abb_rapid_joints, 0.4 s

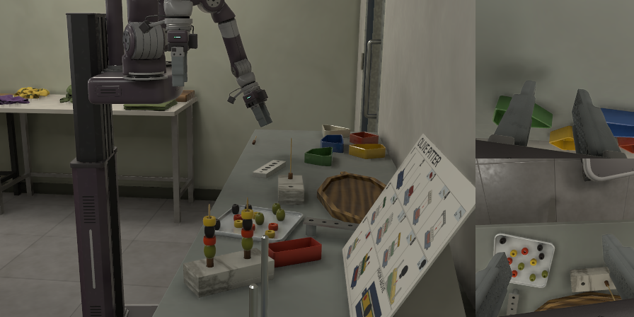R joints 62 0 9 130 0 42 -62, 182 -421 1200, 0 0 -100, 0 100 0, 94. L joints 17 10 78 74 -84 -18 43, 443 232 974, 41 -20 -89, 44 90 0, 40. Torso joints 868. Base. Camera 310 -1877 1347, 1 97 -24, 100 -1 0
T_ROB_R: MoveAbsJ [62.3,-0.3,8.6,129.9,0.0,42.0,-62.3], vmax, fine, tool0;
T_ROB_R: g_MoveTo 94.0;
T_ROB_L: MoveAbsJ [17.0,10.0,78.1,73.6,-83.7,-18.4,43.4], vmax, fine, tool0;
T_ROB_L: g_MoveTo 39.7;
Set_torso [868.5];
Set_base [0.0,0.0,0.0];

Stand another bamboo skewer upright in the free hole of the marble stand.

T_ROB_R: MoveAbsJ [62.2,-0.4,8.6,129.9,0.0,41.9,-62.2], vmax, fine, tool0;
T_ROB_L: MoveAbsJ [34.2,27.6,61.4,70.0,-116.2,-36.9,35.5], vmax, fine, tool0;
Set_base [0.1,0.0,0.0];
